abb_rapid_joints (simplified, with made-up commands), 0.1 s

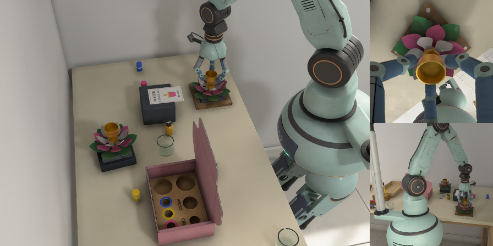R joints 46 22 128 11 26 112, 246 -274 898, -1 0 -100, -98 -21 1, 47, tips 0 -32 146, 27 16 147, -28 14 147. Torso joints 282. Base. Camera 573 826 1830, -15 -68 -72, -98 20 1
MoveAbsJ [45.8,21.6,127.7,11.4,26.2,111.9], v10, fine, tool0;
g_MoveTo 46.9;
Set_thumb [0.0,-32.0,146.3];
Set_index [26.7,15.5,146.7];
Set_middle [-28.0,14.4,146.9];
Set_torso [281.8];
Set_base [0.0,0.0,0.0];

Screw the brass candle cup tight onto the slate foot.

MoveAbsJ [45.9,21.7,127.6,11.8,26.4,83.4], v20, fine, tool0;
g_MoveTo 48.1;
Set_thumb [0.0,-32.6,146.3];
Set_index [28.0,16.1,146.7];
Set_middle [-27.8,16.2,146.8];
Set_base [0.0,-0.1,0.0];
